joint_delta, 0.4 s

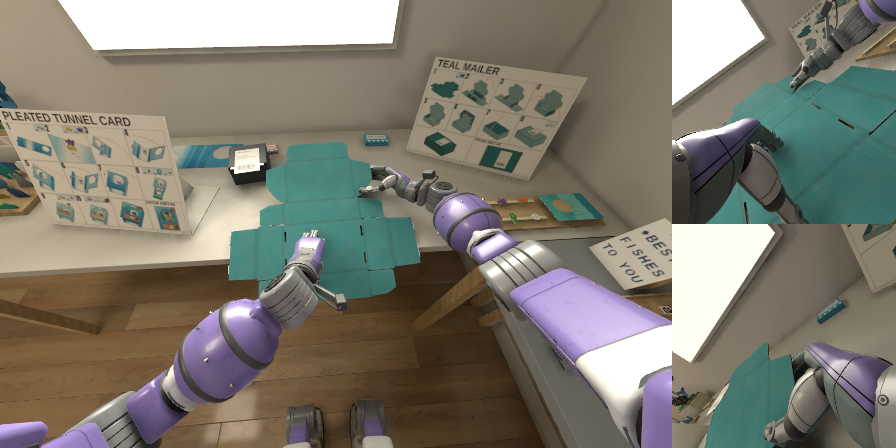R joints 63 23 -34 41 128 -45 -14, 646 -118 864, 4 98 -20, 99 -7 -11, 65, tips 15 7 124, 21 87 126, 4 87 125, -12 87 122. L joints 30 23 -51 121 -18 -72 50, 413 24 813, 23 -4 -97, -96 14 -24, 96, tips 15 12 123, 21 -106 124, 4 -106 125, -12 -107 122. Torso joints 452. Base. Camera 151 -5 1329, 59 -4 -80, -7 -100 0

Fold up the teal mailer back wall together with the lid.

R491530465556525530524501t500500500i500500500m500500500r500501500 L563452523461636390437500t500500500i500500500m500500500 B500500500
